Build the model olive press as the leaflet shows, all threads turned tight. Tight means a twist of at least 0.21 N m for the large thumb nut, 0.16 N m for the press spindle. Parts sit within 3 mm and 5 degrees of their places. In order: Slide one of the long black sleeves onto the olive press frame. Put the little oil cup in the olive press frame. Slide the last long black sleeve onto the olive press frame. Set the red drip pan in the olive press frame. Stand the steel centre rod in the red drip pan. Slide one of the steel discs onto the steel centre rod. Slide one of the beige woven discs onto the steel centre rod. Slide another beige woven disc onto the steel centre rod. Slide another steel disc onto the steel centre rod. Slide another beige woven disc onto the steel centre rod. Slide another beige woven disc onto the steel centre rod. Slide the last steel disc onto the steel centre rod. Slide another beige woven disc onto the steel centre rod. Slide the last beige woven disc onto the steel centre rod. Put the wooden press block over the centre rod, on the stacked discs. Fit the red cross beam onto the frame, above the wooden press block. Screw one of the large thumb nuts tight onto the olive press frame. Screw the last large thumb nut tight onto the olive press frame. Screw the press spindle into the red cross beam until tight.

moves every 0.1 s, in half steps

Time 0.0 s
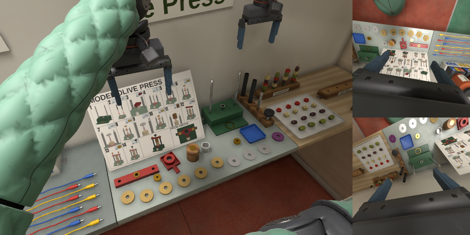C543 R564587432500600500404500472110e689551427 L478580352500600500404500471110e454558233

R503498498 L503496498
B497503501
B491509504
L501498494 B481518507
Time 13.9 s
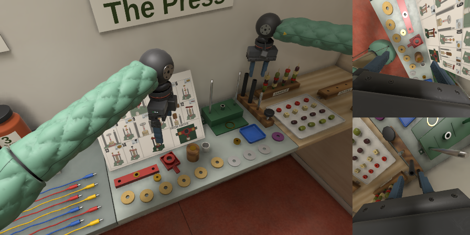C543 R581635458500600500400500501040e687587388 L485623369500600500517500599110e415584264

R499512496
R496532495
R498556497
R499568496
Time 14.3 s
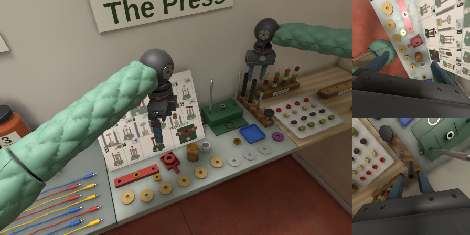C543 R580642457500600500400500501040e688590389 L485623368500600500517500599110e415584264

R500556497e487526512
R500536497e483514510
R499512496e482508509
hold
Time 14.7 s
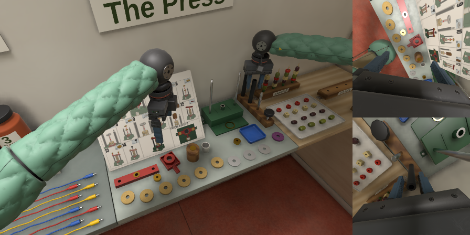C543 R580651457500600500400500501040e688593389 L485623369500600500517500599110e415584264

R500496497
hold
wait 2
R500496497500500500470 L500498497500500500460
L500496497500500500460
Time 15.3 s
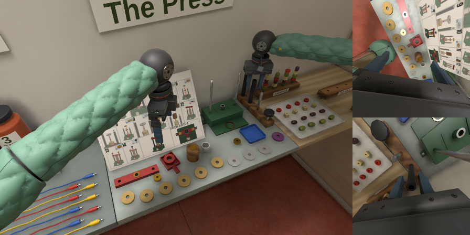C543 R580651457500600500400500501040e688593389 L485623369500600500517500599110e415584264

L500496497500500500460
L500496497500500500460
L500498497500500500463
hold
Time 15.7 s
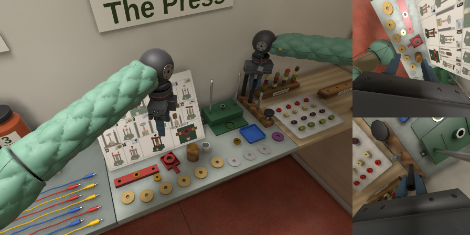C543 R580651457500600500400500501018e688593389 L485623369500600499517501599046e415584264

hold
hold
R499490498 L504502499501500502500
R499476498 L514510505502500506500
R500448497 L529526515504500512500e521494544
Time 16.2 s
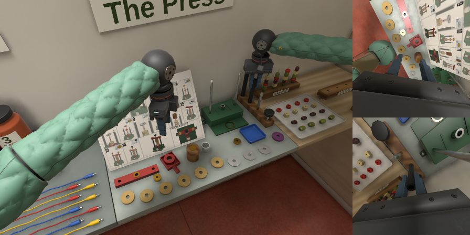C543 R580649457500600500400500501018e688593389 L486624369498600500517500599046e415584266

R500418497 L548544527504500519500e535488566
R499390496 L563560537505500526500e549486588
R495378494 L573568543506500531500
R486372491 L578572546507500532500
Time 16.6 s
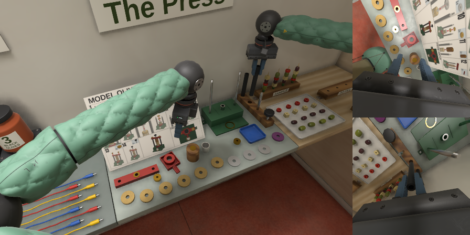C543 R580629457500600500400500501018e686585387 L497636377481598503516500599046e424580280

R475374487e447452500 L577574545507500532500
R461374479e439448499 L577574545507500532500
R452380473e430448498 L571568541506500531500
R444388469 L561562534507500525500
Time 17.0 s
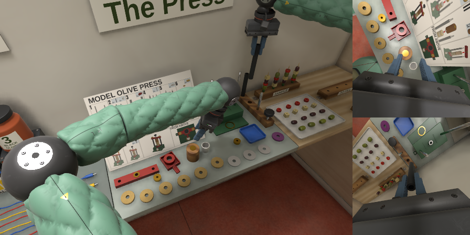C543 R573605454500600500400500501018e678573386 L513652387459591506516500599046e441578302

R439396469 L545554523504500519500e567514572
R440418468 L528544514503500510500
R448452471 L512532506
R464490479 L502518499501500502500
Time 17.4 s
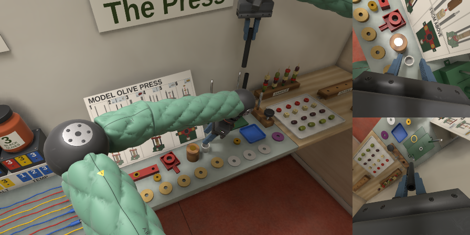C543 R561588448500600500400500501018e667566384 L520662391451587508516500599046e450580312

R483512490
R498514497 L500498497
hold
R499498496
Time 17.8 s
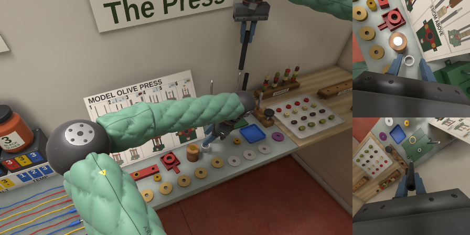C543 R560591448500600500400500501018e666567385 L520663391450586508516500599046e450581313

hold
hold
hold
hold
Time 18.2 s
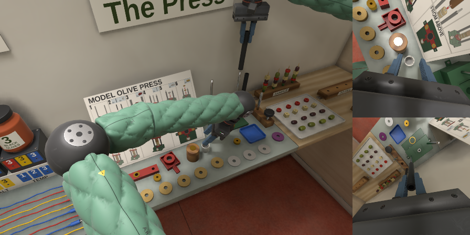C543 R559591447500600500400500501018e666566385 L520663391450586508516500599046e450581313

L498498497
hold
hold
L498498497
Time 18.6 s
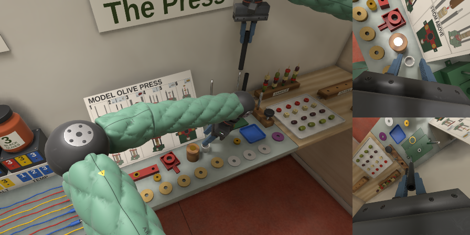C543 R559591447500600500400500501018e666567385 L519663391450586508516500599046e450581313

hold
hold
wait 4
R498502494 L499512498
R498508494 L499528498
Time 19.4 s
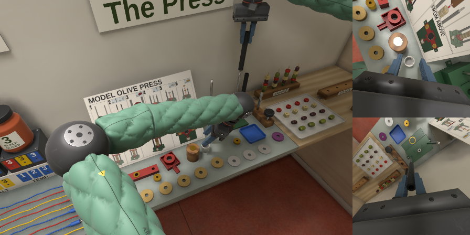C543 R559592447500600500400500501018e666567385 L519665391450586508516500599046e450581313

R499514496 L500548497499500498500
R499516498 L499556496e502538519
R498520497 L498548497
R498524494 L500528497502500499500
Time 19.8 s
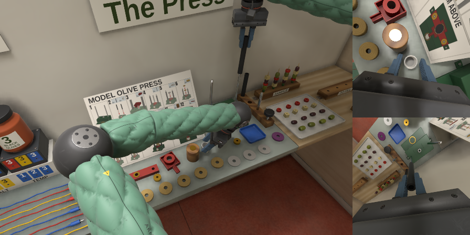C543 R559596447500600500400500501018e667568386 L519675391451587508516500599046e450587315

R501528494e490516510 L500512497
R499534496
R498554497
R498578497
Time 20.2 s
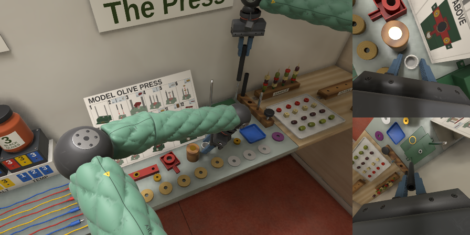C543 R559606447500600500400500501018e669571387 L519676391451587508516500599046e450588315

R500594500e500546520
R500598497e500546520
R499594496e497546520
R499590496e494546519
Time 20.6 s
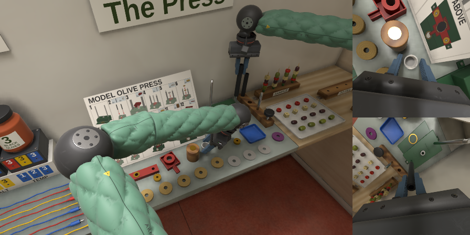C543 R559627447500600500400500501018e672580389 L519677391451587508516500599046e450588316

R499574496
R500560497 L499496496
R499536498
R499520498
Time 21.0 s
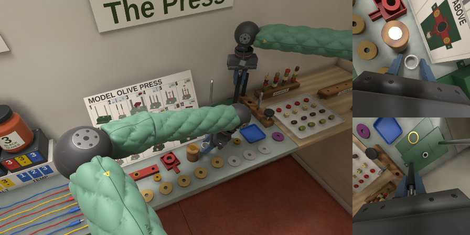C543 R559638447500600500400500501018e674585391 L519676391451587508516500599046e449588315

R500508497
hold
hold
hold
R499498498500498500522 L499498498500500500481
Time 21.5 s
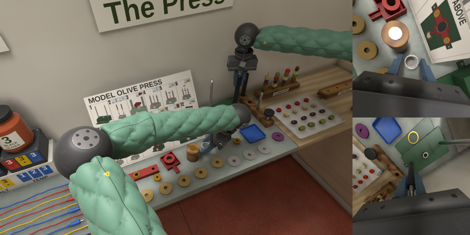C543 R559639447500600500400500501018e674586391 L519676391451587508516500599046e450588315

hold
hold
hold
R499486496 L500490497
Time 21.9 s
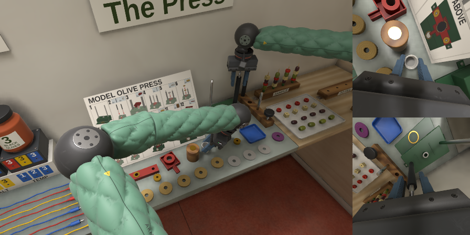C543 R559640447500600500400500500040e674586391 L519676391451587508516500599033e450588315

R499470496 L503480500500502500500
R499440496 L518470514500516500500
R499406496e472470496 L544470535500538500500
R501382502e468456491 L568476554500558500500e537498529
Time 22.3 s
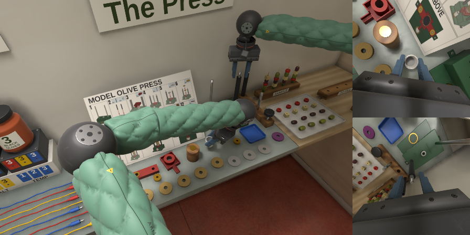C543 R559625447500600500400500500040e673582390 L525671396453587516534501594033e452586317

R507368512503500500500e464454489 L586484568500572500500e542504536
R522410536507502500500e476476495 L591488574502578499500e539514535
R542480569514500499500e492508503 L591492574502578499500e533520533
R555548589516500498500e507536512 L582492566502570499500e529524528
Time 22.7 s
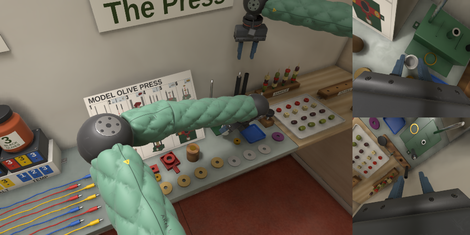C543 R565613457500600507400500500040e672575388 L544669411468587538577501564033e460585323

R554582587517500500500e512548516 L567494552502556499500e520524523
R543584570514500499500 L549494535502540499500
R530576550514500499500 L530492520502526499500
R519556528 L515494506502514499500
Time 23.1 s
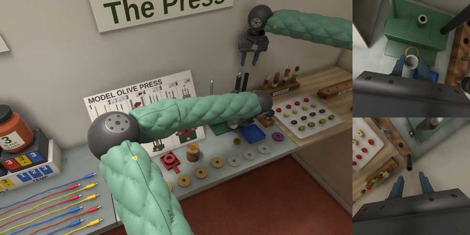C543 R574631472500599516400500500040e677583389 L553669419479587545591500542033e463587325

R508538511
R501520502
L499498498
hold
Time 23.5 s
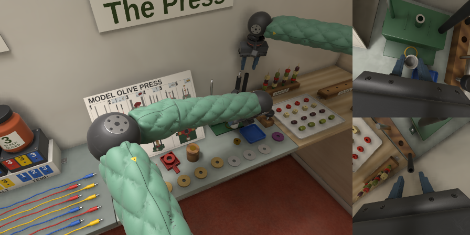C543 R574635473500599517400500501040e678586390 L553669419480587546591500541033e463588326

hold
hold
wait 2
R496496495
hold
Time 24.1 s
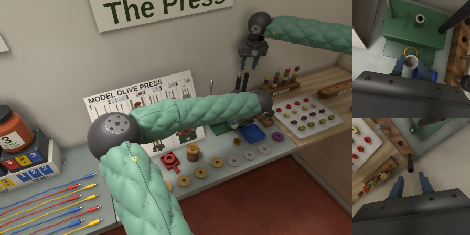C543 R574635473500599517400500501040e678586390 L553669419480587545591500541033e463588326

hold
hold
L500496497500502500500
hold
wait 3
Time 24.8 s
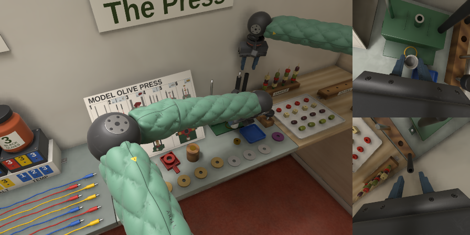C543 R574635473500599516400500501040e678586390 L554669419480587546592500540033e463588326

R499514496 L487508520
R498532494 L477516540
R499556496 L481518534
R498566497e491534512 L492510513
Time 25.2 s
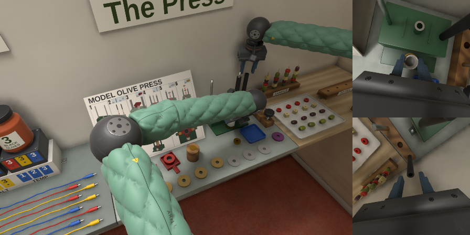C543 R574642473500599516400500501040e679589391 L550672425480587545592500540033e463591327

R499554496e490528510 L499508498
R499530496e484520509 L501510494
R501512494
L499502496
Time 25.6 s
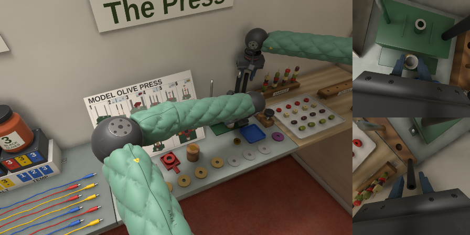C543 R574651472500599517400500501040e680592392 L551675425480587546592500540033e463592327

R498496497
L499498498
R498496497502500499470 L499498498500500500535
hold
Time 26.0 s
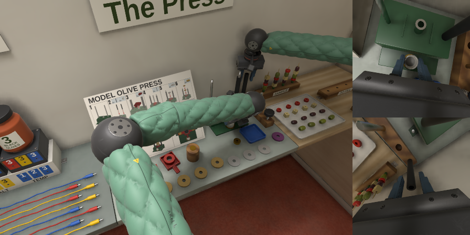C543 R574651472500599517400500501035e680592392 L550675425480587546592500540033e463592327

hold
hold
hold
R500496497500500500492
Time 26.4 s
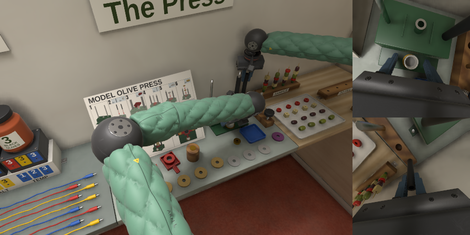C543 R574651472501599517400500501018e680592392 L550675425480587546592500540068e463592327

R500494497 L499494496
R499480496 L502482489
R498458497 L501466479e500488497
R496424495 L492440456500498500500e486470481
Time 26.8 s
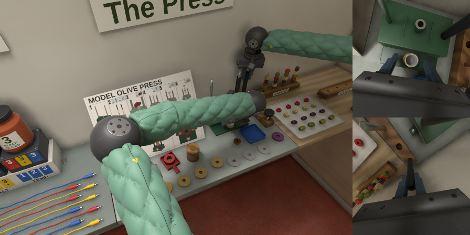C543 R574647472500599517400500501018e679590391 L551672423480587545592500540068e463590326

R494396492 L472424436500496500500e468462464
R484376482 L438436424500494500500e442472446
R469370473 L406458423500492500500e422486434
R451378462 L386482426500490500500e413500425
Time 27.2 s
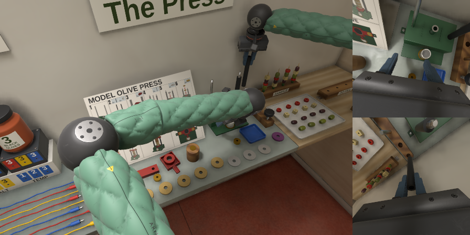C543 R571624469500599517400500500018e676580389 L540660409478587545590500543068e451582314

R438390452 L378494429499490498500e412510421
R426408438500500500500 L378498432499490498500e413516415
R417418430 L379496433500490500500e418514412
R413432425 L382496434500490503500e425516411
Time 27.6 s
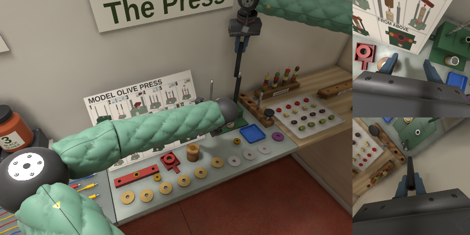C543 R556605458500599517400500501018e666570387 L515659395476587544587499549068e432582294

R409436423 L382498434498490501500e430518408
R409440426 L384498433500490500500e431524402
R409442426 L388504435500490500500e436528403
R423454435 L415526451e456536435
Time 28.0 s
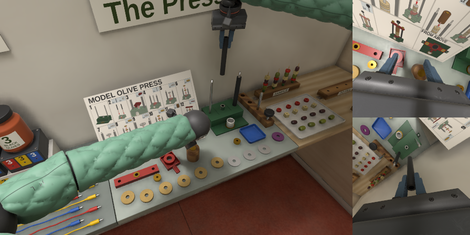C543 R538592443500599517400500501018e653562384 L491660381473587542583499555068e418585272

R440468448 L444544469498496501500e472538466
R467490470 L476546485e489528496
R489510488 L498530497e497520510
hold
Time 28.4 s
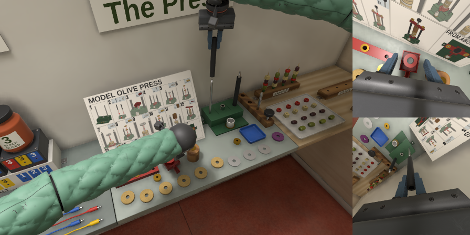C543 R528590435501599517400501501018e646560383 L483668377472587541582500557068e414590267

L504502499
R504496495
hold
hold
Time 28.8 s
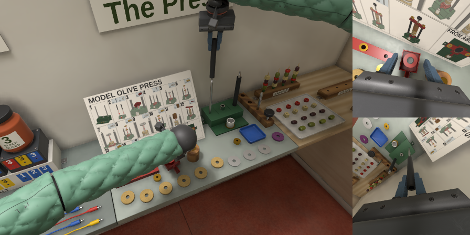C543 R528590435500599517400500501018e646560383 L483669377472587541582500557068e413591267

R503498500
R506498501
R508500504 L506496501
R510498503 L507496502
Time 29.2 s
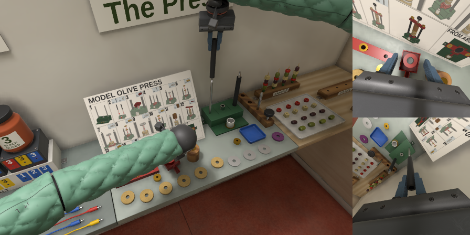C543 R529591436500599517400500501018e646560383 L483669377472587541582500557068e413591267

L506496501
hold
hold
R502504496 L504508499
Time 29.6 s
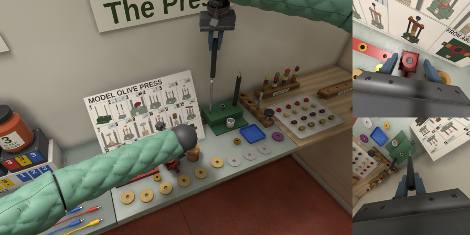C543 R529591436500599517400500501018e646560383 L484669378472587541582500557068e414591267

R504510495501500502500 L504520499
R502514496 L506534501
R503516498 L504538502
R503522498 L503534500
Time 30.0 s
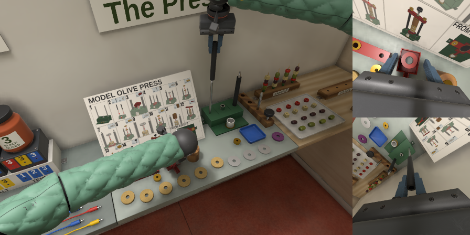C543 R529594435500598518400500501018e648561384 L484675378472587541582500557068e414594270

R503526498 L502520499
R503528498 L503506498
R503538498
R503574500
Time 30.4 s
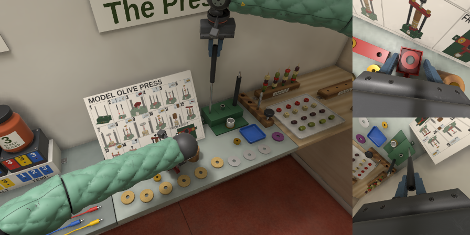C543 R529597434499598519400499500019e649563385 L484678377472587541582500557068e413596270

R502606506e495548524
R502630509e498554527
R501500504500500500500
hold
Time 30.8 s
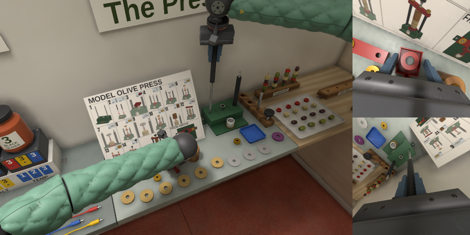C543 R529602435500598517400500501018e649565386 L484679378472587541582500557068e413596271

R503498498
hold
hold
hold
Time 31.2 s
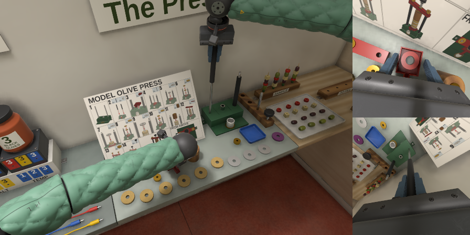C543 R529602435499598518400499501018e650565386 L484678378472587541582500557068e413596270

hold
L502498499
hold
hold
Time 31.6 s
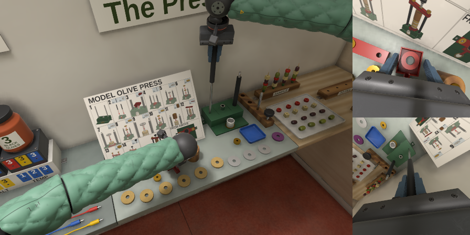C543 R529602435499598518400499501018e649565386 L484679378472587541582500557068e413596270

R504496499
R504494499
hold
R502496499499500498500
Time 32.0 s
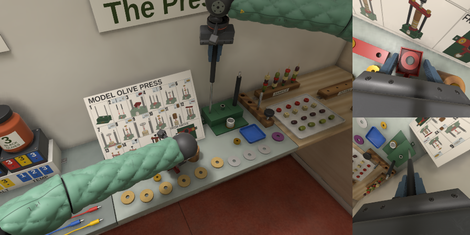C543 R529602435499598518400499501018e649565386 L484679378472587541582500557068e413596270

hold
hold
hold
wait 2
R505496496
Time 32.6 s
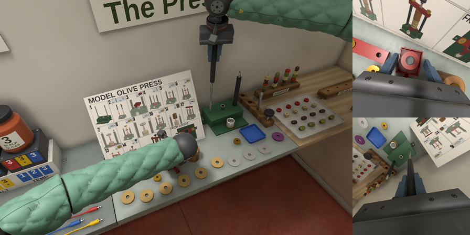C543 R529602435500598517400500501018e649565386 L484679378472587541582500557068e413596270

R505494496
hold
R503496498
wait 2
R502498499
R502500499
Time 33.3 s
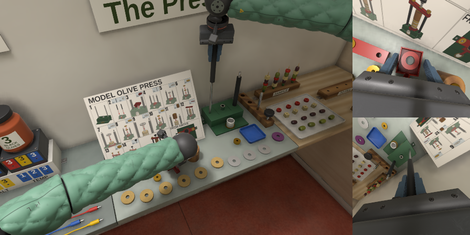C543 R529601435500598517400500501018e649565386 L484679378472587541582500557068e413596270

R502502499
R504502499
R503502498
hold
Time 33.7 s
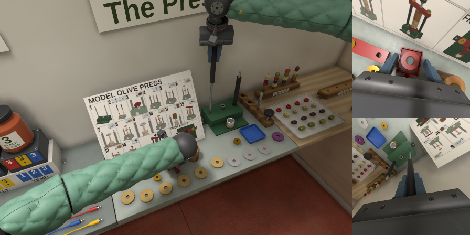C543 R529602435500598517400500501018e649565386 L484679378472587541582500557068e413596270

R503502498
R503504498
R503504498
hold
